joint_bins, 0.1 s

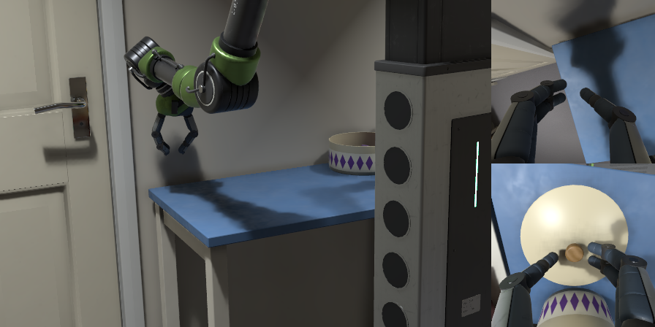R joints 17 -19 114 -38 -81 -109, 331 -367 52, 0 0 -100, -6 100 0, 44, tips 0 -31 145, 12 30 146, -12 30 147. L joints 2 21 80 37 -110 66, 607 177 126, 19 -2 -98, -47 -88 -8, 20, tips 0 19 146, 12 -18 147, -12 -18 147. Torso joints 692. Camera -1026 970 528, 83 -51 -24, -53 -85 -3

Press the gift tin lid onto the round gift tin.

128 129 125 128 130 129 91 128 128 128 128 128 128 128 128 128 128 128 128 128 128 128 40 128 128 128 128 128 128 128 128 128 128
